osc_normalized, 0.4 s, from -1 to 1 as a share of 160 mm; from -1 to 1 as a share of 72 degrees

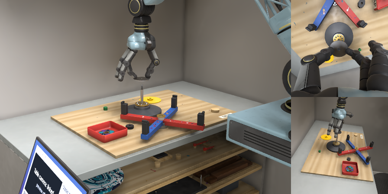R 740 131 183, 0 1 -100, 35 94 0, 34, tips 0 -28 176, 30 95 176, 0 29 178, -30 95 176. Camera -524 1038 559, 77 -57 -29, -59 -81 0

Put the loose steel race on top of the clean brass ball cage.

[-0.002, -0.003, -0.114, 0.000, 0.000, 0.000, 0.75, 0.000, 0.000, 0.000, 0.000, 0.000, 0.000, 0.000, 0.000, 0.000, 0.000, 0.000, 0.000]
